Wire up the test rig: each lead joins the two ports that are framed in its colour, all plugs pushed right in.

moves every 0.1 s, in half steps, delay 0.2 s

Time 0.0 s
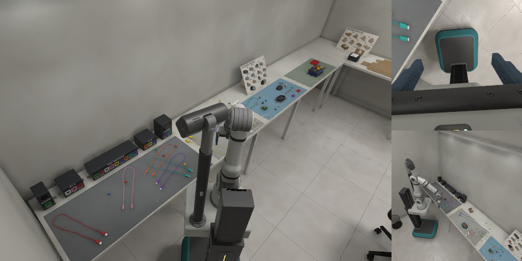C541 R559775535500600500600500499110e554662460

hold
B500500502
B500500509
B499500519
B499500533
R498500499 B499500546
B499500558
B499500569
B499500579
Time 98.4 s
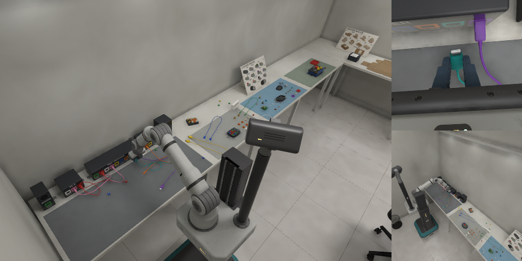C541 R407842556478595522570499571018e463720495

R501516498
R501506498
hold
hold
R500502500500500500511
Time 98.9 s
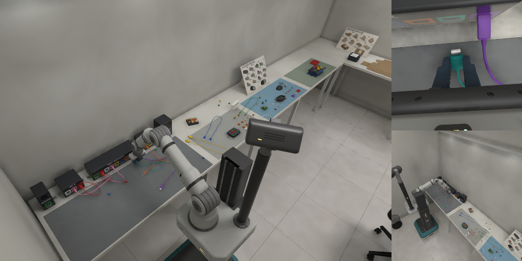C541 R407847555481596520570500571018e462724496

hold
hold
hold
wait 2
R500488500
R500470500
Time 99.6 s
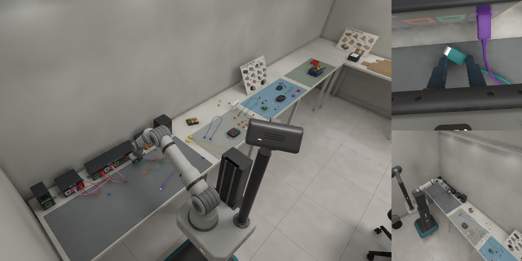C541 R407847555481596519570500571029e462724496

R504448495503500503505
R515436487509500509500
R523442480514500513510
R526460477515500516500
R521478483512500512500
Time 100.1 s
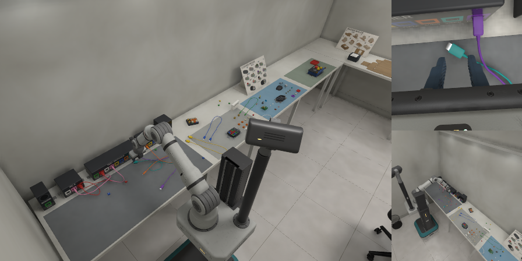C541 R410835553475594525570500571040e466712492

hold
hold
R500502500500500500500
hold
hold
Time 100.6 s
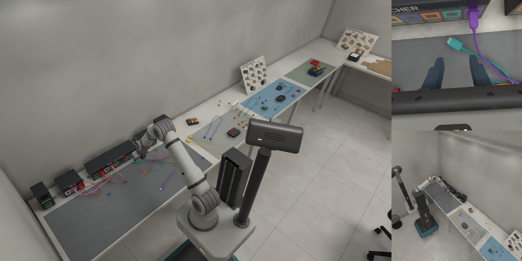C541 R412833551470591530570500571040e469707490

R500500504500488500500
R500500509500474500500
R501500512500460500500
R500500513500450500500
R500500515500442500500
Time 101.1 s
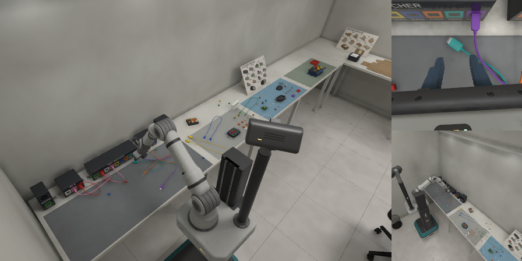C541 R413833552466591525558500581040e470708492

R501500516500438500500
R503500517500438500500
R503500517500438500500
R504500515500440500500
R505500513500444500500
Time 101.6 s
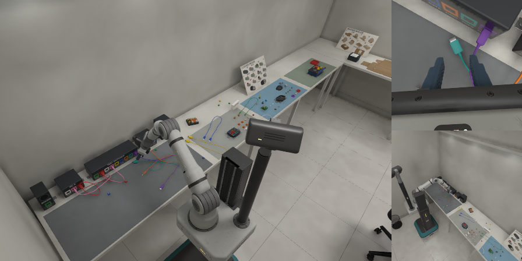C541 R413833556458591504508500600040e475714500

R504500511500456500500
R503500508500468500500
R502500505500482500500
hold
hold
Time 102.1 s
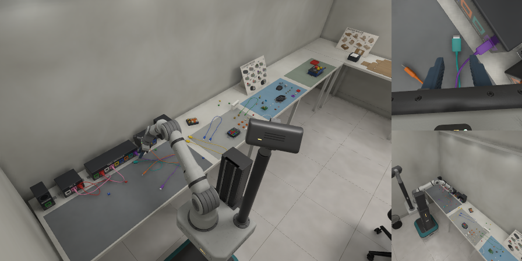C541 R414833559459591488473500596040e476721505

hold
R489514495500504500497
R477530492500508500493
R464546488500510500500
R461554489500512500500
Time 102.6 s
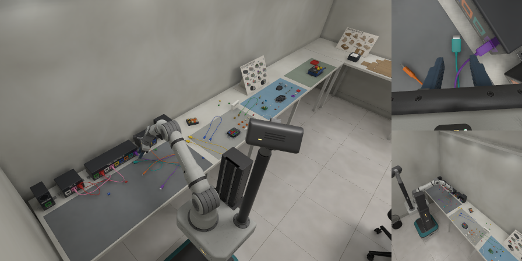C541 R412836558459591489475500597034e474723505

R469554490501510498500
R482544496
R492528498502502501500
R498518499
hold
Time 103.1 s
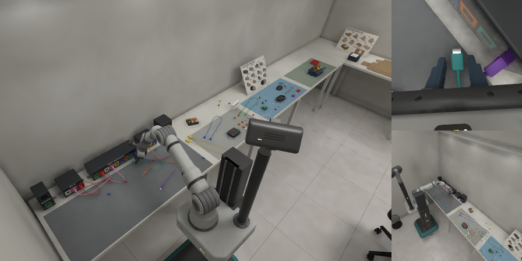C541 R405847557459591492482500598033e469732505

hold
hold
R500500500500500500467
hold
hold
R500500500
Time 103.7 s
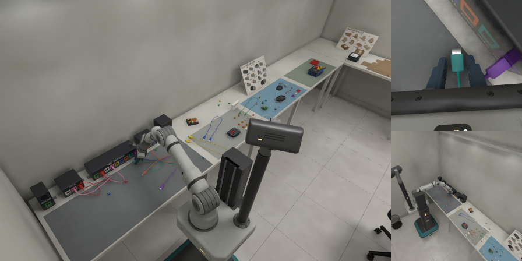C541 R405848556459591493482499598021e469732505

hold
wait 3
R503476499500504500500
R504452500500510500500
R509430500500524500500
R512430499500540500500
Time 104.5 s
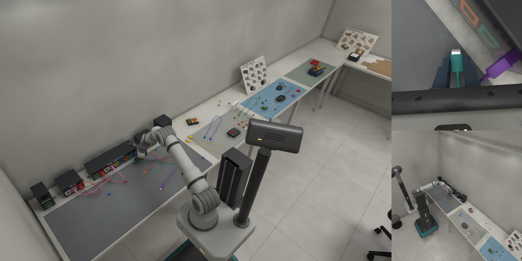C541 R406845557458591494484499599018e470728504

R506440501500552500500
R498456504500560500500
R490470507500564500500
R486478507500564500500
R485490509500560500500
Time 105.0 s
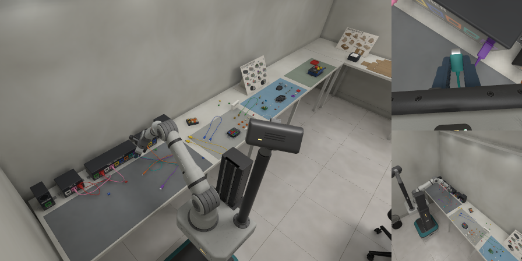C541 R407832557459591509519499598018e472715498

R485502509500556500500
R484522510500546500500
R485542509500534500500
R490552508500518500500
R492548507
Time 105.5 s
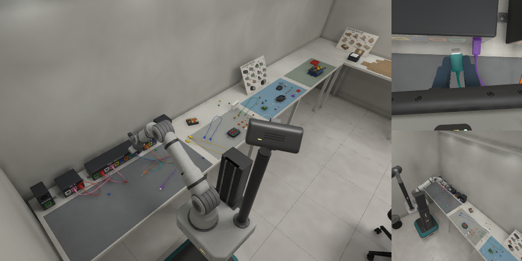C541 R403832559469591529567499575018e465715493

R497530505500502500500
R499512502
hold
R501500498
hold
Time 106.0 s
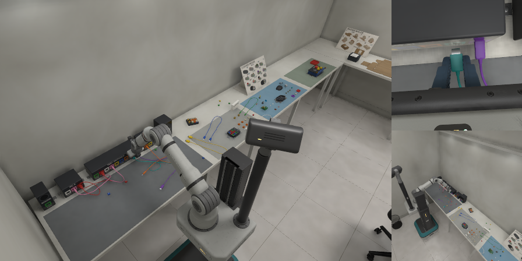C541 R402840561471591530571499571018e463721495

R499502502
R496502505
R493502506
R493500506
R493500506
R495500506502500501500
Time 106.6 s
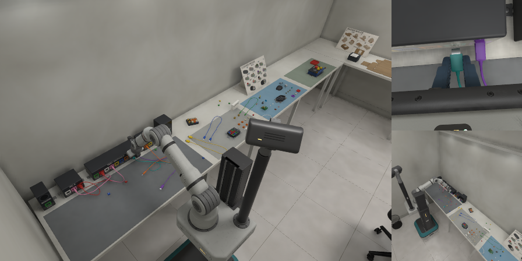C541 R401840561471591530571499571018e462722495

R492500507
R492498507
R492498507501500503500
hold
hold
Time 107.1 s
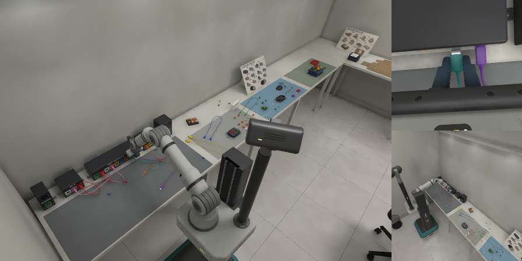C541 R400841562471591530571499571018e462723495

R490500511
R484500515503500503500
R483500518505500504500
R479502521506500505500
R479502521
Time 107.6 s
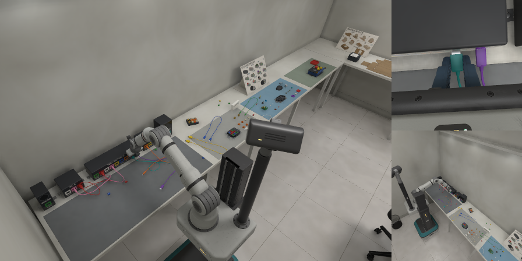C541 R399841563471591530570499571018e462724496

R480500519
R487498514505500504500
R491496509503500503500
R492496507
hold
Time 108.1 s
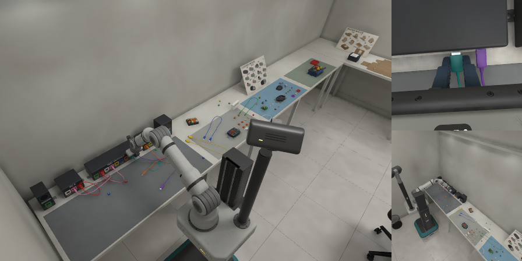C541 R399841563471591530570499571018e462725496

hold
R500496500502500501500
R508496493
R513494486
R520494481
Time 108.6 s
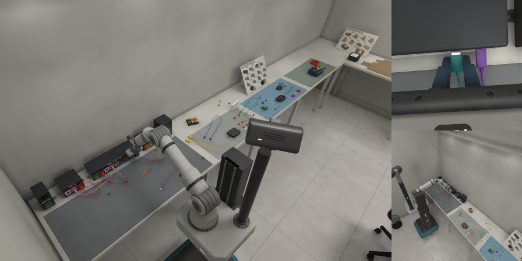C541 R399841563471591530570499571018e462724496

R516494485
hold
hold
hold
R497500503495500496500
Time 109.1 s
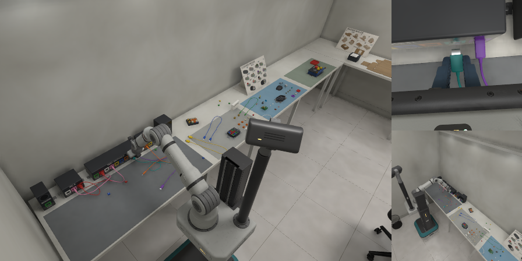C541 R402840560471591531570499571018e463721495

R492502507490500493500
R490502508492500494500
R492500507
R493498506
R495500506
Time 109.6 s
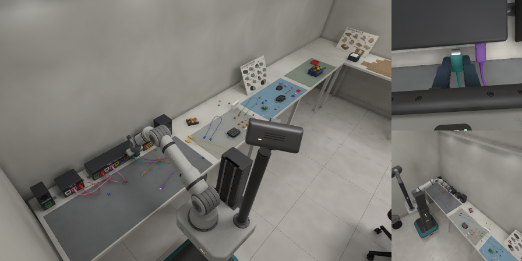C541 R400840562474593526570500571018e462724496

R492500507
R492500507502500501500
hold
hold
R489502510503500503500
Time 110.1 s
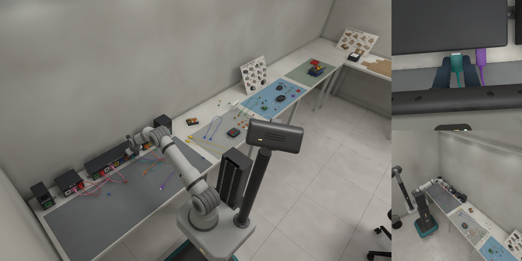C541 R400840563474593526570499571018e461725496

R484502515
R483504518505500504500
R479504521
R479504521506500507500
R487502514505500504500
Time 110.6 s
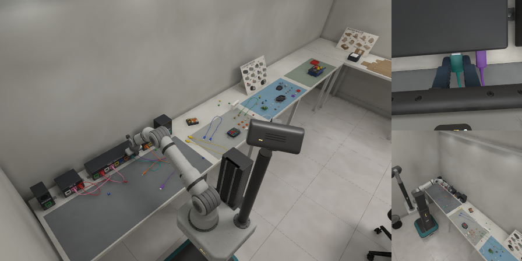C541 R399840563474593527570499571018e461726496

R491502509503500503500
R496500505502500501500
R497500503
hold
hold
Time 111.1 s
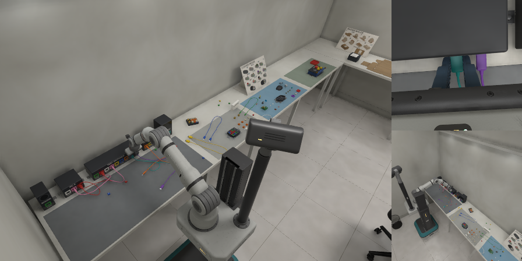C541 R398840564474593527570500571018e461726496

R499500502500500500500
R500498500500500500510
hold
hold
R501500498
R501496498
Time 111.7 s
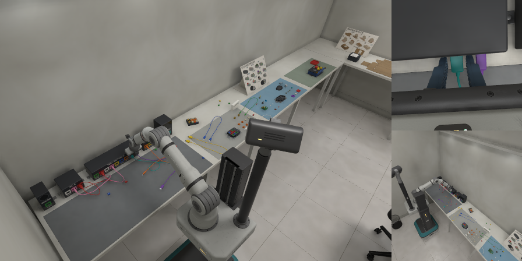C541 R398840564474593527570500571028e461726496

R504478495
R508458493500498500500
R516450485500486500500
R523456480500470500500
R530470474500456500500
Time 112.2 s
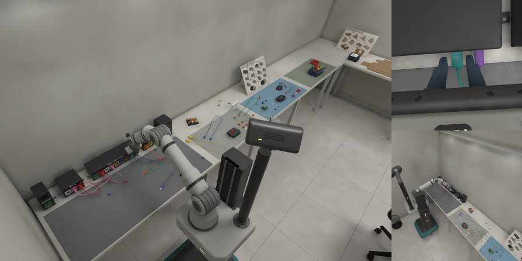C541 R400833562473593526568499574028e463719494

R533484471500444500500
R536494470499438502500
R535500472501436503500
R535504472501436503500
R534506469500436500500
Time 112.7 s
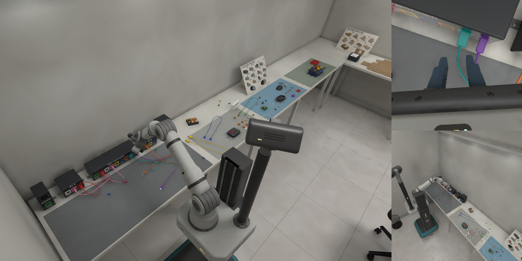C541 R408829555462592510526500597028e471712496

R534504469500436500500
R536506470499436502500
R538506471499438502500
R539506472499438502500
R538506469499436502500
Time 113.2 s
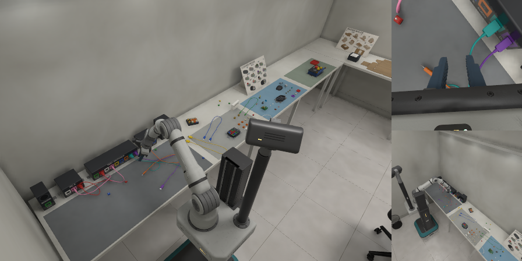C541 R416831548461592490475500597028e476712499

R538506469499436502500
R539506474498440499500
R538506476498444499500
R530504479498454499500
R520502485499468502500
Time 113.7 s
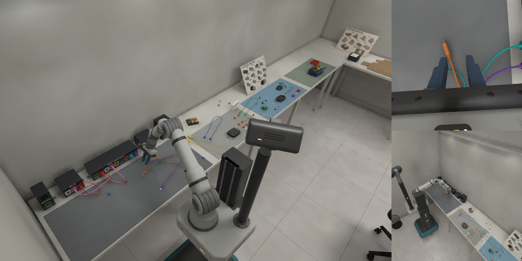C541 R427832541471591470428500570028e478714502

R510500493500484500500
R503502497500494500500
hold
hold
R494514493
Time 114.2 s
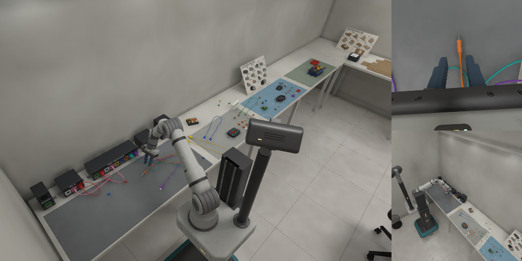C541 R430833538477591465416500554028e478715502

R487532485500500500494
R478552477
R474560475
R480558482
R489548490
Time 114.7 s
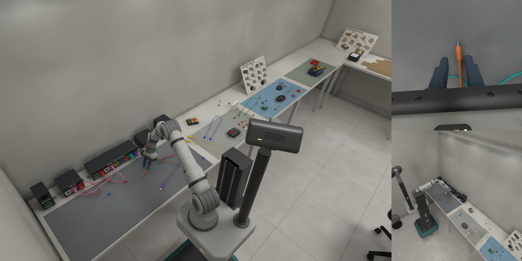C541 R427842534477591464416500554022e474720503

R497532497
R499516497
R500506500
R500502500500500500477
hold
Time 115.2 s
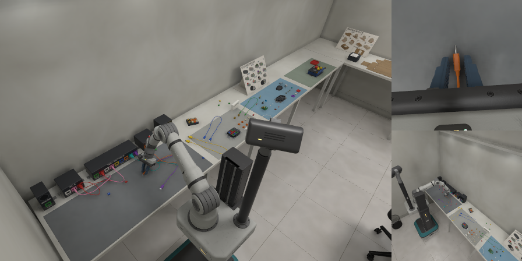C541 R425849533477591465416500554022e472725504

hold
hold
hold
hold
hold
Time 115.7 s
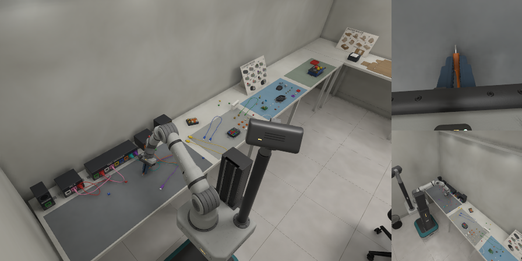C541 R425849533477591464416500554009e472725504

hold
R490480502500506500500
R479458508500516500500
R457440517500534500500
R439438527500550500500
R425440534500560500500
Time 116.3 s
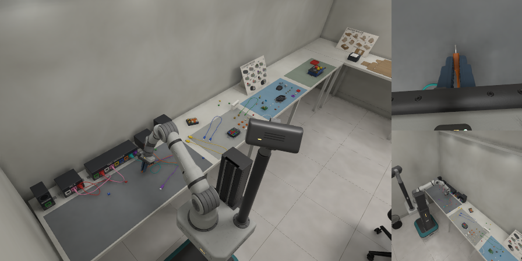C541 R421842534473591467423500563009e472721502

R421444534500564500500
R427452534502566501500
R435458532502566501500
R446468530500566500500
R457474526500566500500
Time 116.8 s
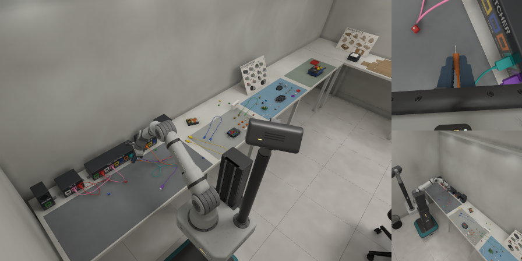C541 R402829543460591487469500595009e469715496

R471482524500566500500
R483488518500566500500
R495500515500566500500
R502506514502566501500
R506516511500564500500
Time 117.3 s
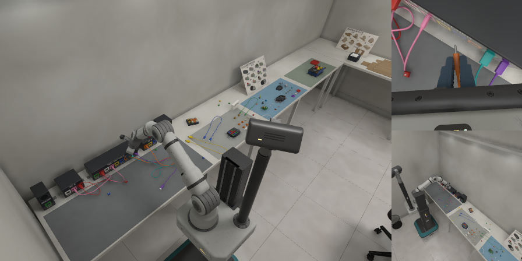C541 R395825549460591511527500596009e466711491

R508526512500560500500
R504544511500550500500
R499556511499538502500
R498556510499522502500
R497550507
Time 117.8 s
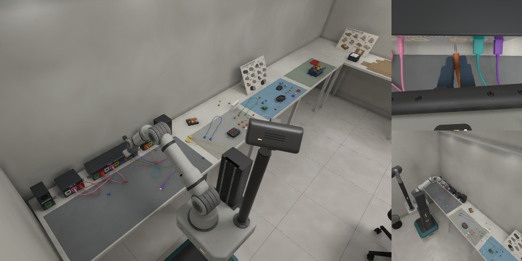C541 R396834552470591528568500573009e461715489

R497530503
hold
hold
hold
R499500502
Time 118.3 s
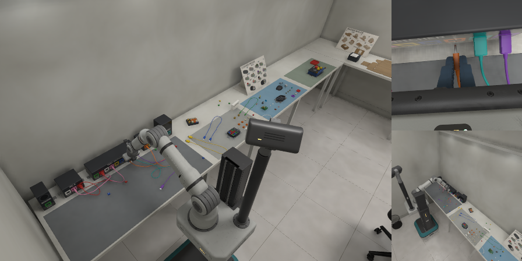C541 R396840553470591529571500571009e459720491

R498502504
R496502505
R496500505
R493500506
R493500506
R493502506
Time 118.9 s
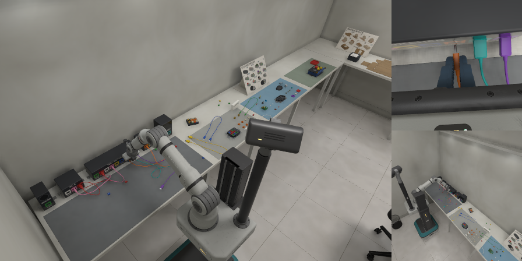C541 R395841554470591529571500571009e459721491

R495500506
R496500505502500501500
hold
R497498503
hold
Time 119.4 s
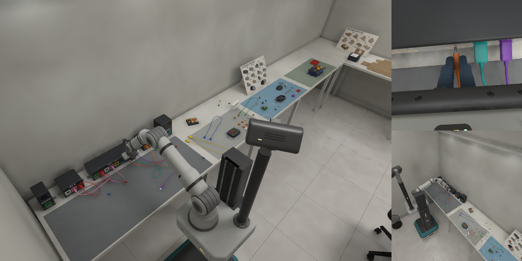C541 R394841555470591529571500571009e458723492

hold
R495500506
R490500511
R488500512
R487500514504500502500
R484502517505500504500
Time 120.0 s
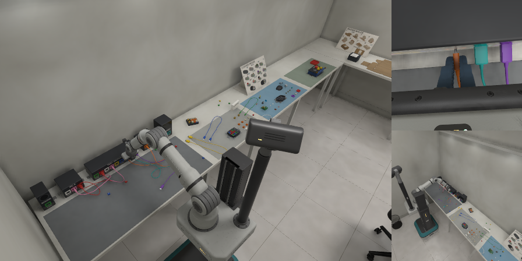C541 R393841556470591529571500571009e458724492

R482502520
R484502517
R487502514
R491500509
R497498505502500501500
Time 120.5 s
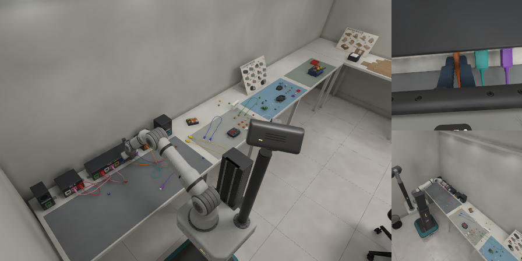C541 R392841556470591530571500571009e458725492

R498498504500500500500
hold
hold
R499498502
R502498501500500500510
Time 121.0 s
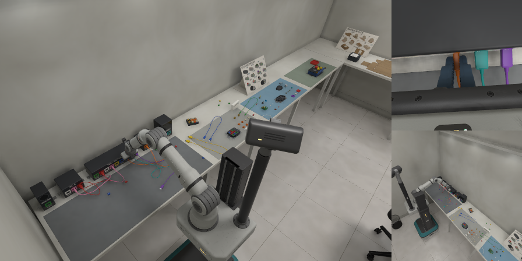C541 R392841556470591529570500571009e458724492

hold
hold
hold
R501496498
R504476495
R511454494
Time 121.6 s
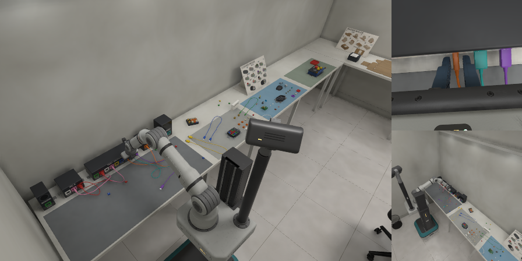C541 R392841557470591529570500571019e458724492

R534444503
R561450515500500500503
R587468531
R602486543500500500505
R607498549
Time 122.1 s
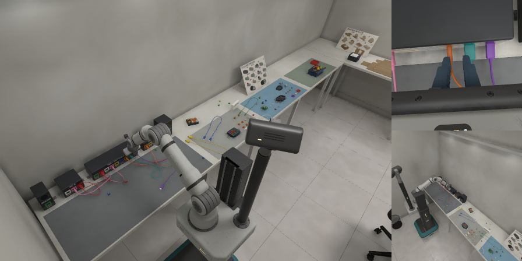C541 R401830558470591530570500571019e466712492

R606502551
R607504549
R608506548501500498505
R608504548
R608504548
